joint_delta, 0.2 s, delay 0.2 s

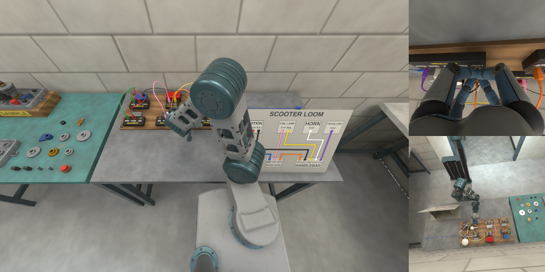R joints -15 -50 17 138 41 8 12, 548 229 909, 67 -10 -73, 59 67 45, 9, tips 0 -10 153, 7 0 151, 0 18 156, -15 0 156. Torso joints 575. Base. Head 2 56. Camera 10 165 1535, 56 2 -83, 3 -100 0

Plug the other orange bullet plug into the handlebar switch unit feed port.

R501502518500496486510503t500492503i510500504m500498499r501500499 B500500500
